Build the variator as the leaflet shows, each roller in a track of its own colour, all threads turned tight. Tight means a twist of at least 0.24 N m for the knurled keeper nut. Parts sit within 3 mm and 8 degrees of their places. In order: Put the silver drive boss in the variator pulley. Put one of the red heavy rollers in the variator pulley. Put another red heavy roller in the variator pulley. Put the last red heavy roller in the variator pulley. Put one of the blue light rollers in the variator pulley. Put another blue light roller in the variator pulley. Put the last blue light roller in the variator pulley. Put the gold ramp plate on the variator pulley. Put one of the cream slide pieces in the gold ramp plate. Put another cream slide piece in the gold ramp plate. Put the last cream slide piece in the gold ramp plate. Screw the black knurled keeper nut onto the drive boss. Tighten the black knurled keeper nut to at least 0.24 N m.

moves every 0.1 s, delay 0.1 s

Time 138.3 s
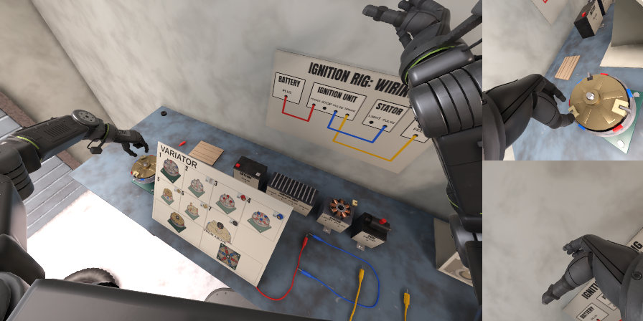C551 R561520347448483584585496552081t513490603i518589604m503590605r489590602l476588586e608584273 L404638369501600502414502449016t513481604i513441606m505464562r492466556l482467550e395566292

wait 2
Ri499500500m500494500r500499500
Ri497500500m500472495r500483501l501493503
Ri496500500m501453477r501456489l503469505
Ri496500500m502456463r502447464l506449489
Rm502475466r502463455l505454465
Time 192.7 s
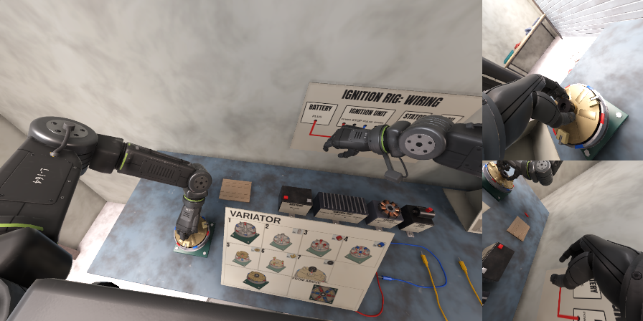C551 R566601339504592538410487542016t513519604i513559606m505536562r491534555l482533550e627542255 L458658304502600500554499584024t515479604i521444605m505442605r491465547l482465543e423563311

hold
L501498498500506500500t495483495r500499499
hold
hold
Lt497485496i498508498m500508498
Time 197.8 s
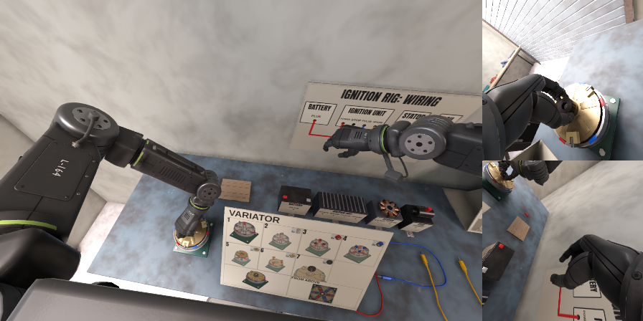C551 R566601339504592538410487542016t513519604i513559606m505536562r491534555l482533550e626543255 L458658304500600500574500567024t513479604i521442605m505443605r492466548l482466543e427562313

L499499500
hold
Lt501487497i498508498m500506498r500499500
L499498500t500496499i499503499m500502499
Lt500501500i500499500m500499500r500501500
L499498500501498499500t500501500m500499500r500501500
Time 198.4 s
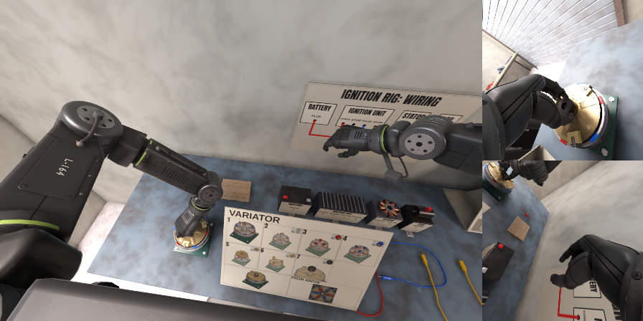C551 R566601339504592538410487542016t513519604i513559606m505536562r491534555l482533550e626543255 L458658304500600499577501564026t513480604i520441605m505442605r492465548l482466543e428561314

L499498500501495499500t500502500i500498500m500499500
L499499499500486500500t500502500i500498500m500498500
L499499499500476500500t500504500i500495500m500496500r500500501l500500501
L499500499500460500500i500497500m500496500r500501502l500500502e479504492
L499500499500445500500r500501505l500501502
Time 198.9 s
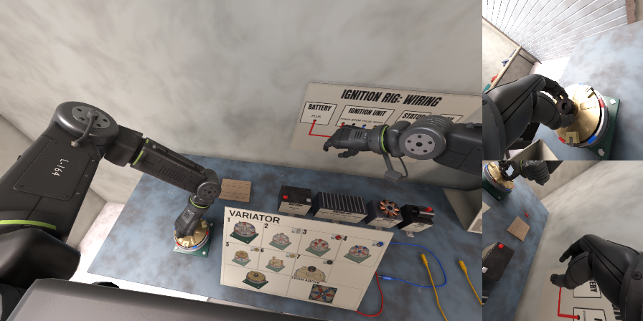C551 R566601339504592538410487542016t513519604i513559606m505536562r491534555l482533550e626543255 L458658304500600500565500576034t512483604i521437605m505438605r492466548l482466544e424562312

L499500499500435500500l500501505
L499500499500430499500
L498500499500429499500i499500500r500500502
L498499499500428499500r500499503
L498499499500428500500r500500502l501500501
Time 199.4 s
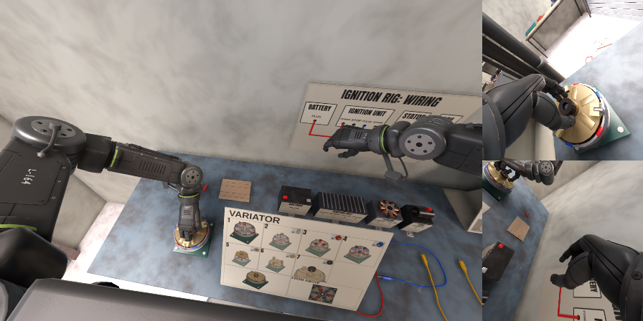C551 R566601339504592538410487542016t513519604i513559606m505536562r491534555l482533550e626543255 L459658304500600500493500600037t512485604i520436605m505436605r492467553l482467549e411564305

L499499499500428500500
L499499500500428500500r500500501
L499499499500428499500
L499499500501433499500e467498461
L500499499501438499500e472501463
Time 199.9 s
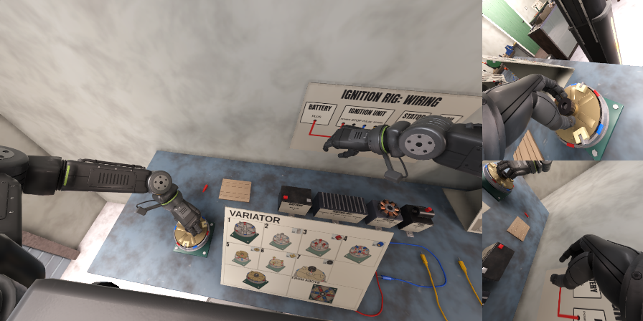C551 R566601339504592538410487542016t513519604i513559606m505536562r491534555l482533550e627543255 L458658304498600500409498541037t512485604i520436605m505436605r492466556l482467550e390565287

L501498498501453498500
L502497498501471497500
hold
hold
hold
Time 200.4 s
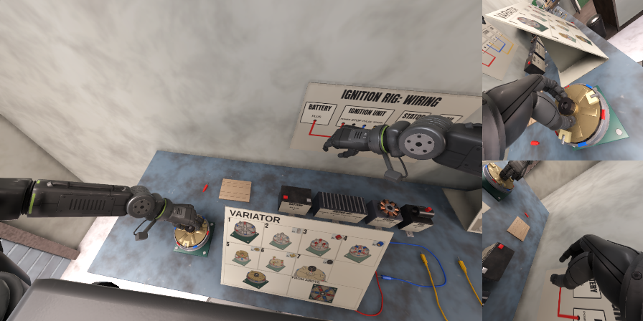C551 R566601339504592538410487542016t513519604i513559606m505536562r491534555l482533550e627543256 L458658304499600500400500492037t512485604i520436605m505436605r492466556l482467550e386565280

L500500499500499500500
hold
hold
hold
Li500501500m500501500
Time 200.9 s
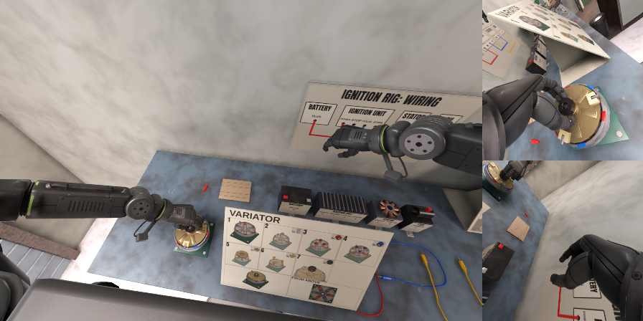C551 R566601339504592538410487542016t513519604i513559606m505536562r491534555l482533550e627543255 L458658304500600500400500491037t512485604i520436605m505436605r492466556l482467550e385565280

Lt500495500i500505500m500505500
L500500499
Li500505500m500505500
L500500499500502500500t500496500i500505500m500505500
L500500499500512500500t500501500i500501500m500506500
L500501499500525500500t500497499i500503499m500502499
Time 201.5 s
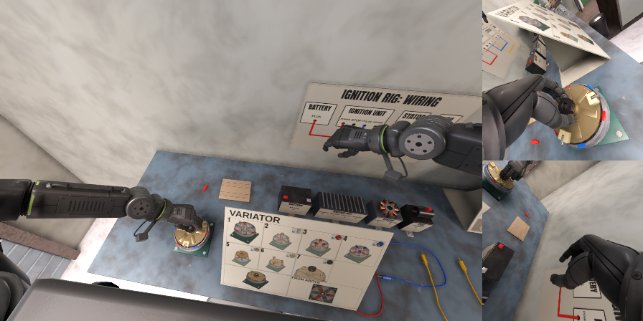C551 R566601339504592538410487542016t513519604i513559606m505536562r491534555l482533550e627543255 L458658304500600500400500494028t513481605i520441606m505442606r492466556l482467550e386565280

L500501499500543500500t501490498i499506499m500504498r500500498l500500499
L500500498500557500500t501483496i499509498m500507497l500500498
L500499498499566499500t501483496i499510497m500508497r500500497
L500499498499570499500i499512497m500509497l500500498
L500499498499571499500r500500498l500500498e540509539
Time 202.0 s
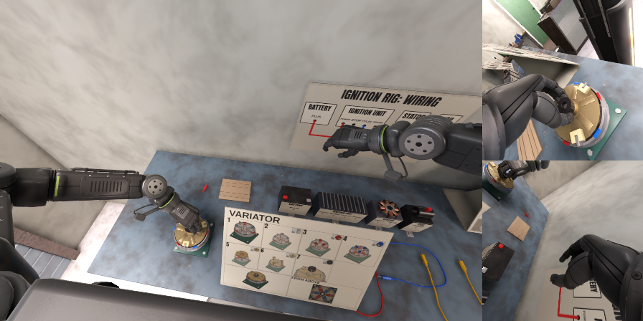C551 R566601339504592538410487542016t513519604i513559606m505536562r491534555l482533550e626543255 L458659304500600501421499562025t512479604i520441605m505442605r492466553l482467548e393569289

L500499498500571500500r500500498
L500499499500571500500t503483495i499510497r500500498l500500498e545501538
L499499499500572500500t503485496i499508498m500506498r500500498e550494539
L499499499500572501500t503483496i499509498m500507498r500500498l500499498e554486539
L499499500500572501500t502482495r499500498e555481536
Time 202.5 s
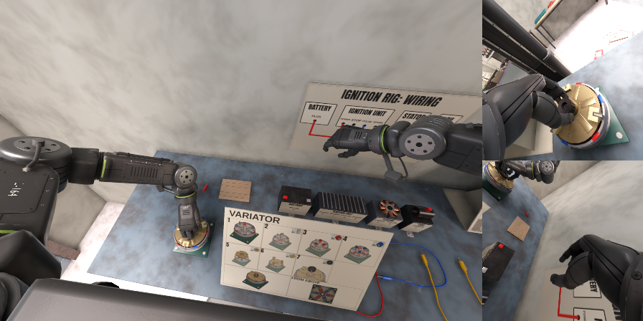C551 R566601339504592538410487542016t513519604i513559606m505536562r491534555l482533550e626543255 L459659304502600501507499600025t513480604i520442605m504443605r492467550l482466545e410569304

L499499500500571501500l500499498e558477533
L499499500500567501500i499510497r500499499e553479526
L498499500500549501500
L498499500500529501500
Lt501483495r500499499
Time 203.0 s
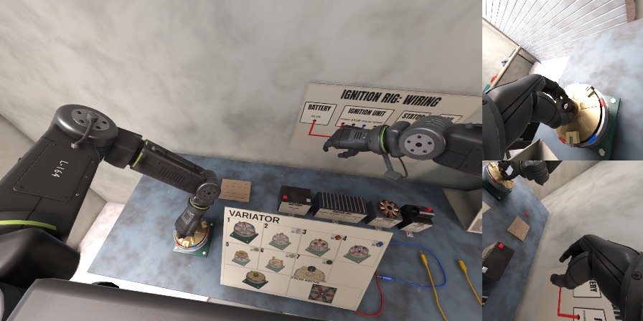C551 R566601339504592538410487542016t513519604i513559606m505536562r491534555l482533550e626543255 L458659304501600499576500565024t513479604i520442605m504443605r492466548l482465543e427562313

Lt500489497i499508498m501505498l500499499
L499499500t501487497i499509498m501506498
Lt501485496m500507497r499499499
Lt502487497i499507498m500506498
Lt501496499i500502499m500502499r500500501
L499498500t500501500i500499500m500499500r501501501
L499498500500497500500t500502500i500499500m500499500
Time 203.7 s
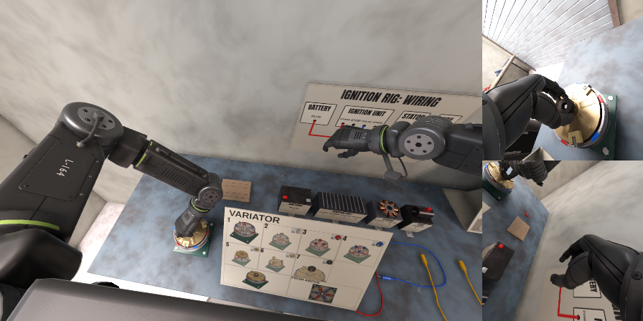C551 R566601339504592538410487542016t513519604i513559606m505536562r491534555l482533550e626543255 L458659304500600499579500561026t512480604i520441605m505442606r492465547l482464542e428562314

L499498500500493500500t500502500i500498500m500498500
L499499499500485500500t500502500i500498500m500498500
L499500499500475500500t500504500i500496500m500495500r500500501l500501501
L499500499501459500500t501503500i500497500r499501503l500502504e476504491
L499500499501444500500l500501503
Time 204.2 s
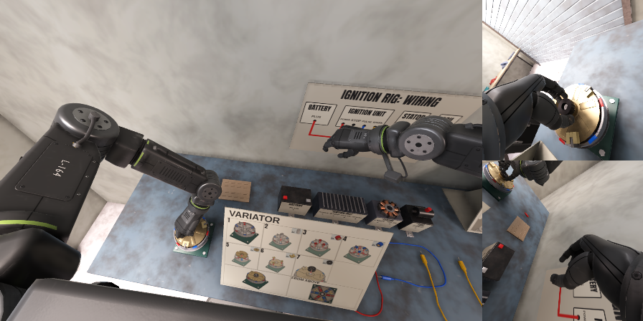C551 R566601339504592538410487542016t513519604i513559606m505536562r491534555l482533550e626543255 L458658304500600499567500574034t512484604i520437605m505437606r492465548l482465543e424563312

L499500499500433500500r499501505l501501505e460505482
L499500499500428499500m500500499r500500504l500500503
L499499500500426499500e447510467
L499499499500426499500r500500502l500500501
L498499499500426499500l500500501
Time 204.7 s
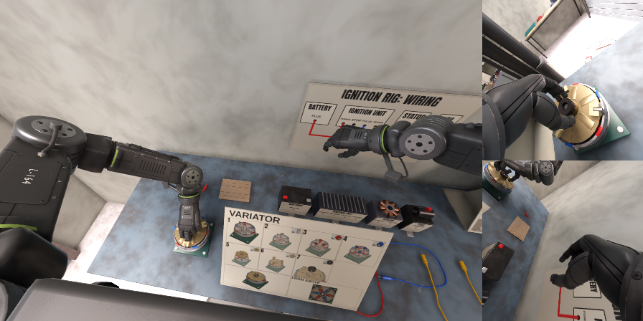C551 R566601339504592538410487542016t513519604i513559606m505536562r491534555l482533550e626542255 L459658304500600501483499599037t513485604i520436605m505436605r492466554l482466548e406566302

L498499499500426499500e453499460
L499499500500426499500
L499499499500427499500
L499499499500433499500e469498463
L499499499500441499500e475498468
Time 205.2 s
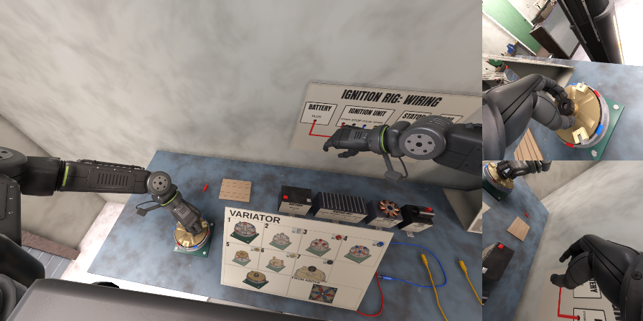C551 R566601339504592538410487542016t513519604i513559606m505536562r491534555l482533550e627543255 L458659304499600501412499548037t513485604i520436605m505436605r492467555l481466549e393565290

L501498498500453498500
L502497498501470498500
hold
hold
hold
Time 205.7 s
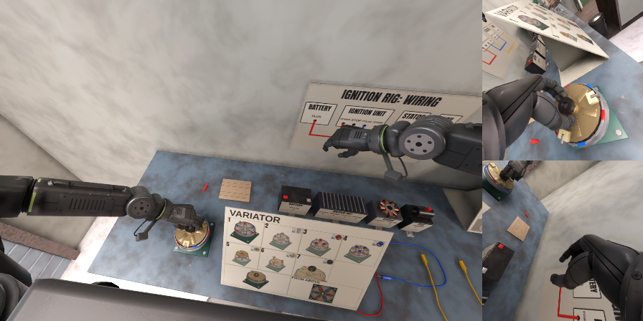C551 R566601339504592538410487542016t513519604i513559606m505536562r491534555l482533550e627543256 L458658305499600500401499490037t513485604i520436605m505436605r492467555l481466549e386564281

hold
L500500499
Lt500495500i500505500m500504500l501501501e500504498
hold
L500501499i500505500m500504500
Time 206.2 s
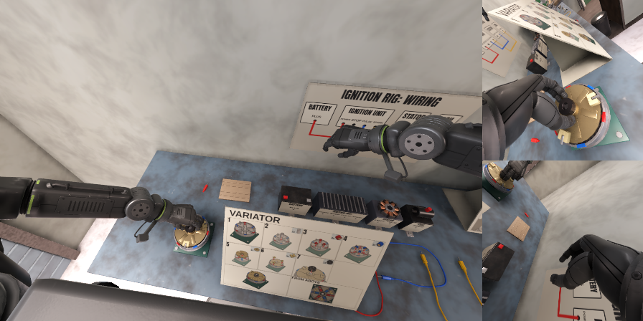C551 R566601339504592538410487542016t513519604i513559606m505536562r491534555l482533550e627543255 L458658304500600500401500489033t513483604i520438605m505437605r492467555l482467549e386564281

Lt500497500i500505500m501504500
L500500499500505500500t500502500i500501500m501504500e501504500
L500500499500517500500m500504500e503507502
L500500499500532500500t500498500i500503499m499500500
L500500498500549500500t501490499i499507499m500503499r500499499l500500499
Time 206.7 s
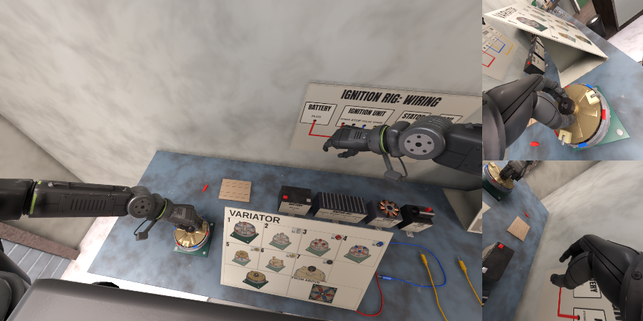C551 R566601339504592538410487542016t513519604i513559606m505536562r491534555l482533550e626543256 L458659305499600501400499503029t513483604i520440606m505442605r492467555l482467550e386566281

L500499498499561499500t501483497i499511498m500506498r500500497l500500498e523510528
L500499498499568499500t501483495i498511497m500508497l501500498
L500499499499570499500t502483495i499512497m500510497r500500498l501500498
L500499499500571499500r500500498l501500498e540506539
L500498499500572500500m500509497r500500498e546502541
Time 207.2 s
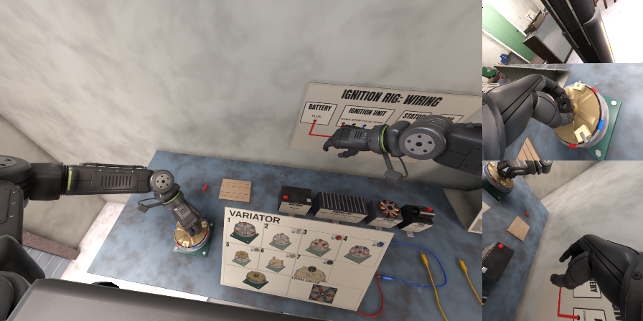C551 R566601339504592538410487542016t513519604i513559606m505536562r491534555l482533550e627542255 L458659304500600501439500579024t512479604i521442605m505443605r492467552l483467547e397570293

L500498499500572500500r500500498l500500498e549499540
L500499499500572501500e551494538
L500499499500571501500t502482495r500500498l500500498e555484538
L499499500500571501500
L499499500500572501500e558478531
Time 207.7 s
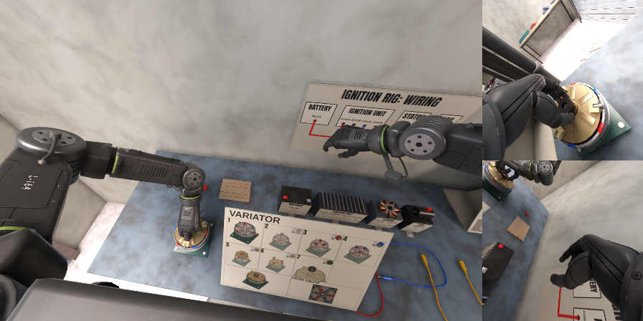C551 R566601339504592538410487542016t513519604i513559606m505536562r491534555l482533550e627543255 L459659304501600500531499595024t513480604i521443605m505443605r492467549l482467544e416567307

L499499500500562501500
L499498500500542501500m500507498r500499499l500499499
hold
L499499500
hold
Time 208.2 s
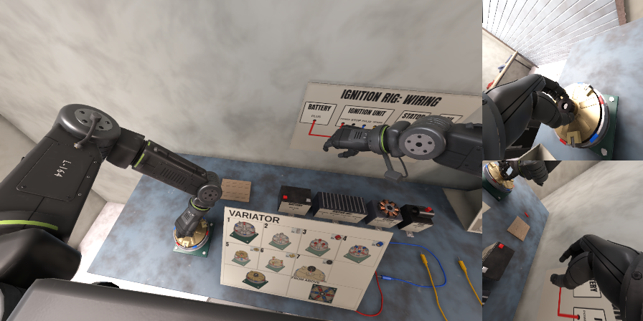C551 R566601339504592538410487542016t513519604i513559606m505536562r491534555l482533550e626543255 L458659304500600499577500564024t513479604i521442606m505443605r492466548l482466543e427563313

Lm500508497r500499499l500499499
hold
Lt501490498i499506499m500505499
L499498500t500499500i500501500m500501500r500501501l500501501
L499498500501499500500t500501500i500499500m500499500l500501501
L499498500501497500500t500502500i500499500m500499500
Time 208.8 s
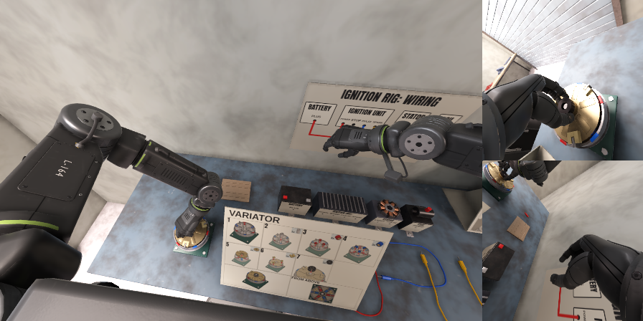C551 R566601339504592538410487542016t513519604i513559606m505536562r491534555l482533550e626543255 L458659304500600499577500563026t513480605i521441606m504442606r492466548l482466543e427563313

L499498499500491500500t500502500i500498500m500498500e498497500
L499499499500482500500t500503500i500497500m500498500
L499500499500469500500t500504500i499495499m500495499r500500502l500500501
L499500499500452499500m501496499r500500503
L499500499500439499500r500501503l501501504e461505483
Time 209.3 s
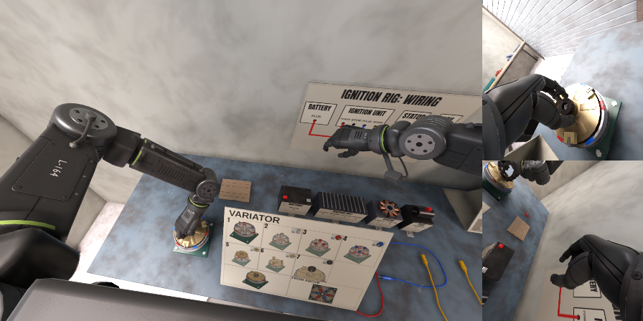C551 R566601339504592538410487542016t513519604i513559606m505536562r491534555l482533550e626543255 L458658304500600500562500579034t512484604i521437605m504437606r492466549l481466544e425562313

L499500499500431499500r499499504
L499500499500428500500e450510471
L499499499500426500500r500499503
L498499499500426500500i500501500l500500501
L498499499500426499500l500500501e451502460
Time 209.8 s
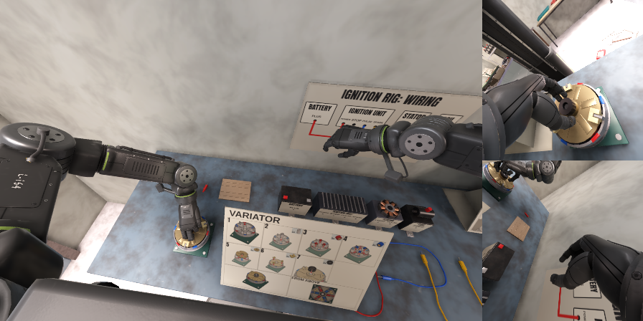C551 R566601339504592538410487542016t513519604i513559606m505536562r491534555l482533550e627543255 L459658304500600501464499593037t512486604i520435605m505436605r492466554l482467548e404566301

L498499500500426499500r500500501l500500502
L499499499500425499500
L499499499500429499500
L499499499500436499500e472496466
L500499499501445499500e479499472
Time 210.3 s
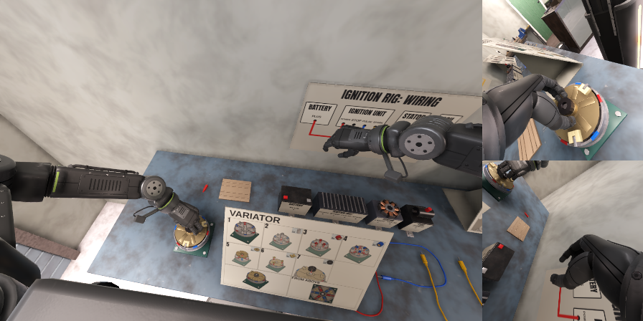C551 R566601339504592538410487542016t513519604i513559606m505536562r491534555l482533550e627543255 L458659305498600500403498523037t512486604i520436605m505436605r492466555l482467550e389564286

L501498498501462498500
L503498498501478497500
hold
L502499498500497499500
hold
